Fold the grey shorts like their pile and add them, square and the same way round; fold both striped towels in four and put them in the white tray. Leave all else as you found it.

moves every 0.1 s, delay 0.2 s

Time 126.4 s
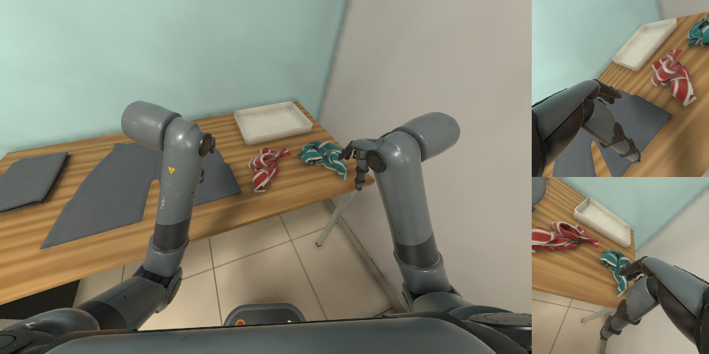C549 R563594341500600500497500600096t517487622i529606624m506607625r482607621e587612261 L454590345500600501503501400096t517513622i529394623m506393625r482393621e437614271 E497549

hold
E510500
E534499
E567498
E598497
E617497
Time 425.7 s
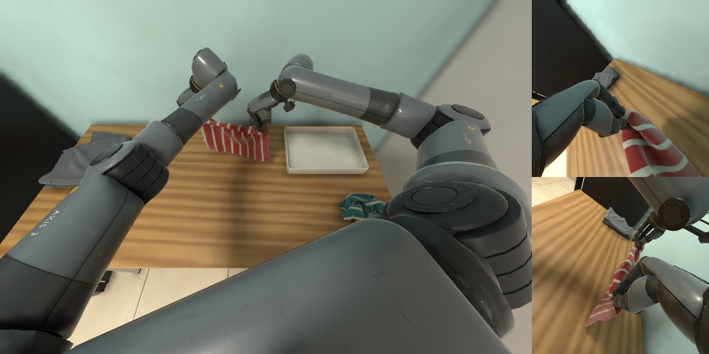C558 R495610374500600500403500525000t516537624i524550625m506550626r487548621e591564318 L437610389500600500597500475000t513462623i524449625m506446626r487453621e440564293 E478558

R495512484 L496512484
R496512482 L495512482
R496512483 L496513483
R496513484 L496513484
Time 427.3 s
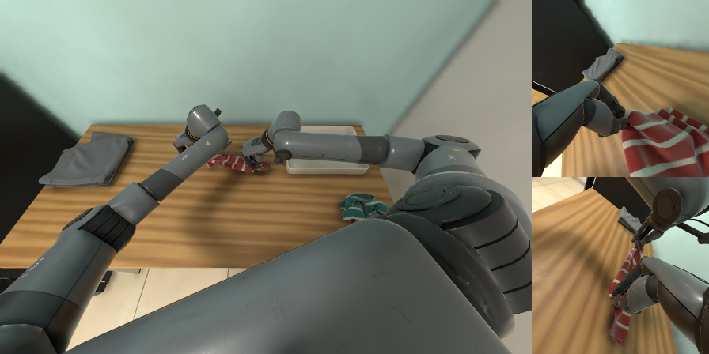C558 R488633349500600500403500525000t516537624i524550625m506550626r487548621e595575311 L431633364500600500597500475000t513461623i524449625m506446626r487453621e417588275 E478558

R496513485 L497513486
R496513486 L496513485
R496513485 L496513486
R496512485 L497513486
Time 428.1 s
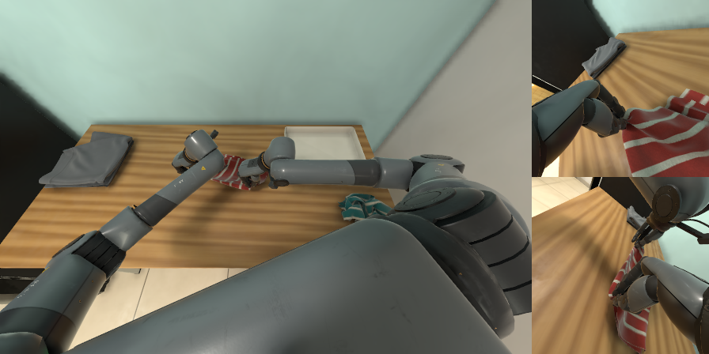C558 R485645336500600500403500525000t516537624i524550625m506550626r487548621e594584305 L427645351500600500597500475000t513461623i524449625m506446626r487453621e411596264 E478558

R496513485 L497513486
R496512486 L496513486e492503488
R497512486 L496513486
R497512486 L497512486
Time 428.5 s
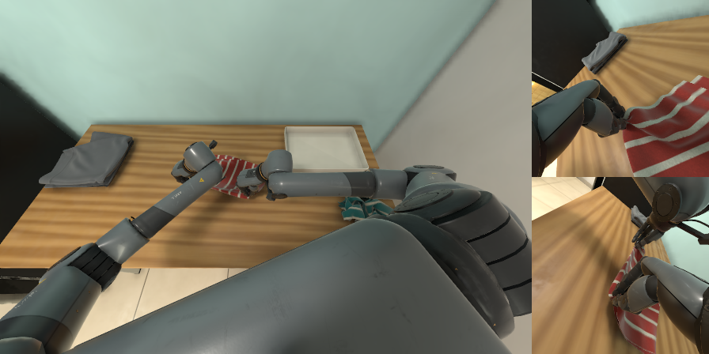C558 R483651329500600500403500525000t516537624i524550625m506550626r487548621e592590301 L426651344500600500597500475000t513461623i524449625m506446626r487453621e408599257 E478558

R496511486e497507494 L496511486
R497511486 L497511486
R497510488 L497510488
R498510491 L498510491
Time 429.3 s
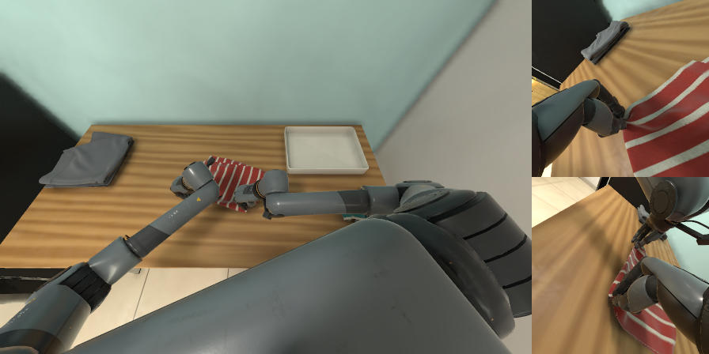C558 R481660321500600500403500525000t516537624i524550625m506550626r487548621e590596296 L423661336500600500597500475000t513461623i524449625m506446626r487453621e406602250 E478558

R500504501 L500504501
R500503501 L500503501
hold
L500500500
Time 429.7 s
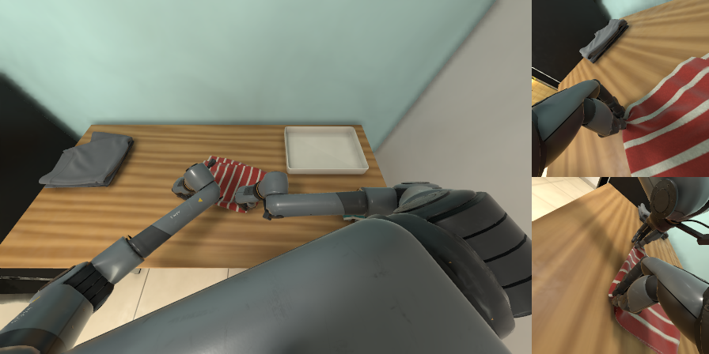C558 R481663321500600500403500525000t516537624i524550625m506550626r487548621e590597295 L424663336500600500597500475000t513461623i524449625m506446626r487453621e407602250 E478558

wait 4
R502500499t506537481i498481490m500489493r500503500 L498500500t509465482i498521490m500513493r500497501
R504501499t503515493i500499498m500505498r499508500 L496500501t506487494i500502498m500498497r499491501
R504501499t501489499i502521501m500519500r498524501 L496500501t504514500i502479501m500484499r498475501
R504501499t501478500i503528501m500530501r498526500 L496500501t504524501i503473500m500480500r498473500
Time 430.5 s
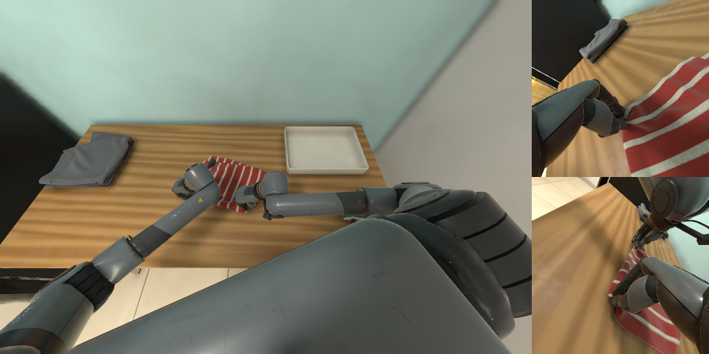C558 R482663321500600500403500525000t516537624i524551625m506550626r487549621e590597295 L423663336500600500597500475000t513462623i524449625m506445626r487451621e407602250 E478558

R505501499t500472501i502525499m500525499r498519500 L496500501t503528501i503473499m500482499
R505500499t500482501i501513499m500513499r499510499 L496500501t501516500i501486498m500488499r499490499
R504500499t500494500i500503499r500505499 L496500501i500496499m500495499r500496499
R504500499i500499500m500499500 L496500501t500499500
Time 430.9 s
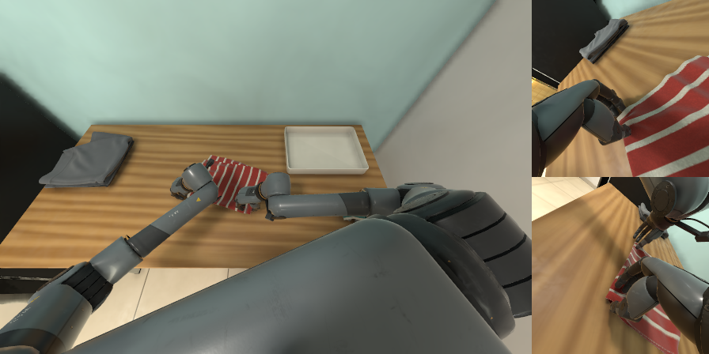C558 R484664320500600500403500525044t517518624i526578625m506578625r485574621e592596294 L421664337500600500597500475043t517484624i526423625m506425625r485424622e406602250 E478558

R504500499m500499500 L497501501
R504501499 L497501501
R504501499 L496500501
R504500499 L495499501
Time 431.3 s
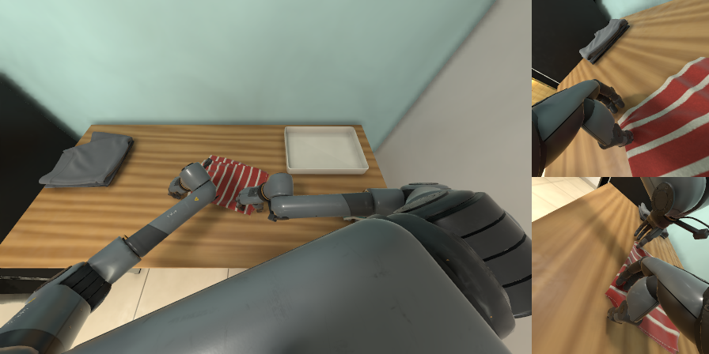C558 R485664320500600500403500525047t517515624i526578625m506578625r485578621e593595294 L420664337500600500597500475047t517485623i526421624m506422624r485422621e406602250 E478558

R504497499 L496497501
R504493499 L496494501
R505488498 L495489501
R506483498 L494484501e491494500
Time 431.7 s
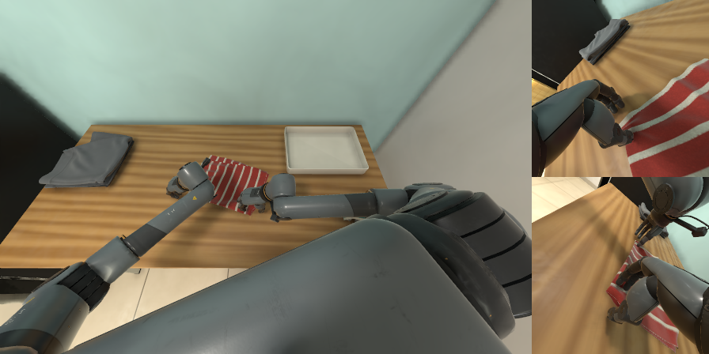C558 R487663320500600500403500525046t517515624i526578625m506578625r485578621e595594293 L418663338500600500597500475046t517485624i526422624m506422624r485422621e405601250 E478558

R508479498 L493479502e490492501
R509477498 L493476502
R508478498 L494477501
R506481498 L496481501
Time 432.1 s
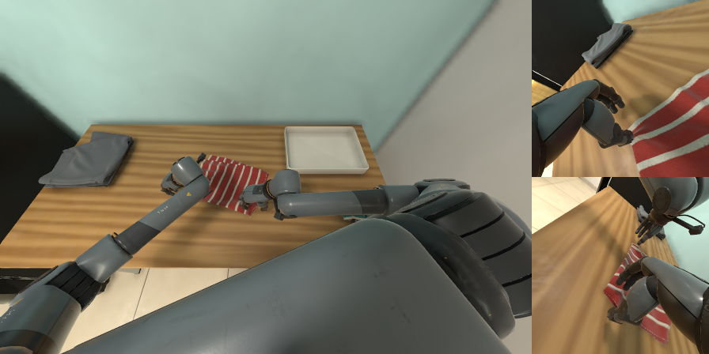C558 R490656319500600500403500525046t517515624i526578625m506578625r485578621e598590294 L415656338500600500597500475046t517485624i526422624m506422624r485422621e402599250 E478558

R503488499 L498488501
R501496500
hold
hold
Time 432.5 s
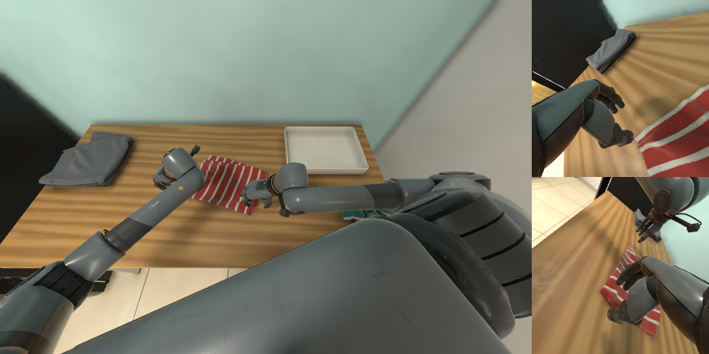C558 R492648318500600500403500525046t517515624i526578625m506578625r485578621e602584294 L413648339500600500597500475046t517485624i526422624m506422624r485422621e400597250 E478558

R499500505t500497500i500503500m500503500r500503500 L503500498t500503500i500498500m500497500r500497500
R498500512t500495500i500505500m500505500r500505500 L506500497500501500500t500505500i500496500m500495500r500495500
R496500520 L511501495500502500500
R494501527 L515501494500503500500
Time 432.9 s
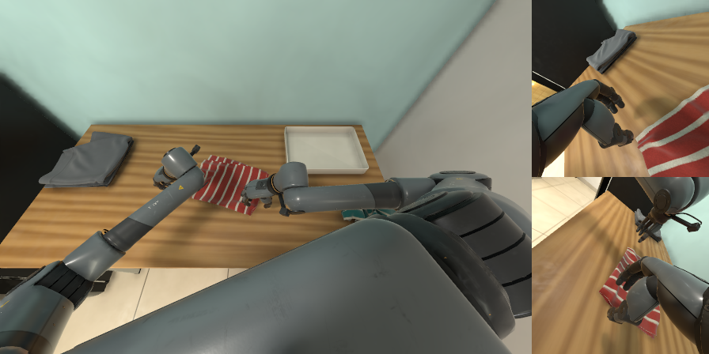C558 R492648320500600500403500525049t517514624i526579625m506579625r484580621e601584296 L414648338500600500597500475048t517486624i527421624m506421624r484421621e400597250 E478558

R492501533t500499500 L519500493500503500500
R491500535 L521500492500503500500
R489500535500499500500 L521501492500503500500e503502500
R488500535 L521501494500503500500
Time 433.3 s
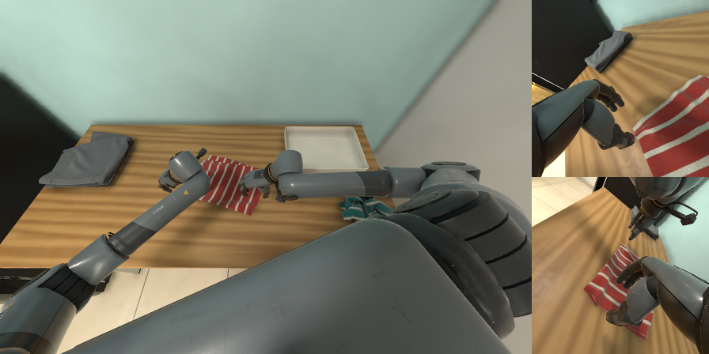C558 R489648332500600500403500525056t517510624i527583625m506583624r484583621e596583303 L422648336500600500596500471055t517489624i527418624m506417624r484417621e402599248 E478558

R487500533 L521502495500503500500
R486501532 L522504495500503500500
R485502531500499500500 L521505495500502500500
R484503530 L521506496500502500500
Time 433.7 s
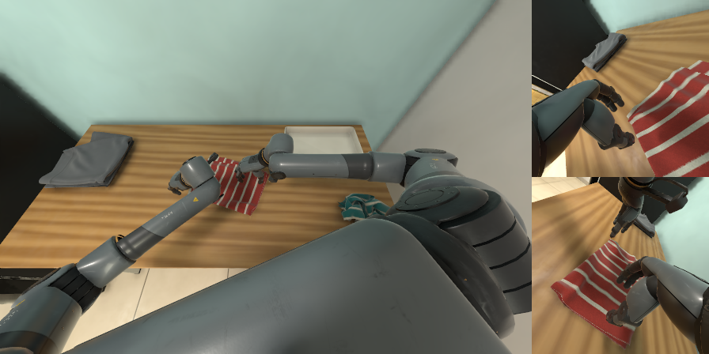C558 R485648346500600500403500524056t517510624i527583625m506583624r484583621e590583310 L430649333500600500594500467055t517489624i527418624m506417624r484417621e403600249 E478558

R482506528501499501500 L521508496500503501500
R480510527 L521509497500503501500
R479512526 L520510497500502500500
R479513524 L519510498500502500500e508503505
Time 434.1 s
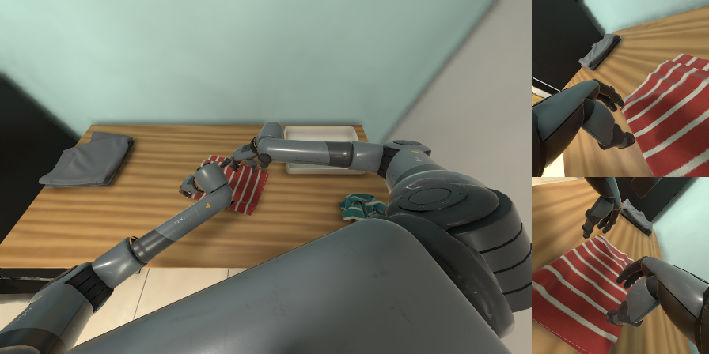C558 R476651361500600500402500522056t517510624i527583625m506583624r484583621e576585318 L440652331499600500593501462055t517489624i527418624m506417624r484417621e409603250 E478558

R481513519501499501500 L516509498501502500500
R484511515 L514507499501502500500
R489507511 L510505499
R493504506 L506503500500501500500
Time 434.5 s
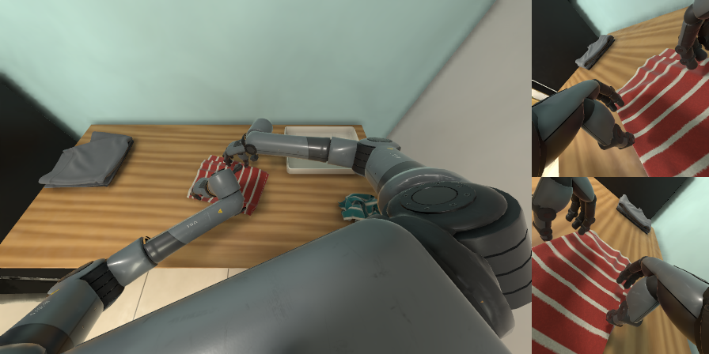C558 R468656370499600500402499521056t517510624i527583625m506583624r484583621e566587321 L447656330498600501592502460055t517489624i527418624m506417624r484417621e411604251 E478558

R497502503 L503502500
hold
hold
hold
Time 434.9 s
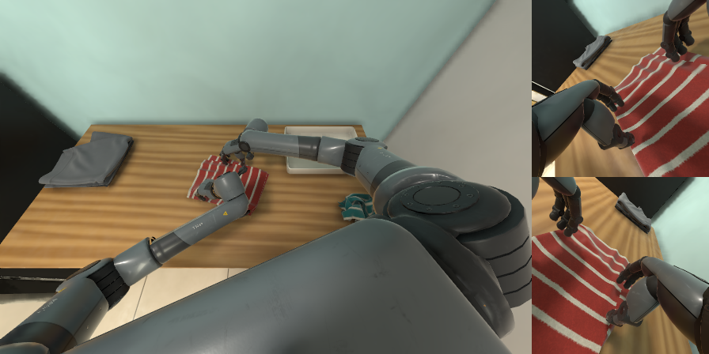C558 R465658373499600500402499521056t517510624i527583625m506583624r484583621e561587322 L450658330498600501591502459055t517489624i527418624m506417624r484417621e413605252 E478558

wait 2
R501504500 L500504499
R501508499 L500508499
R500511499 L501510500
R500512500 L501512500
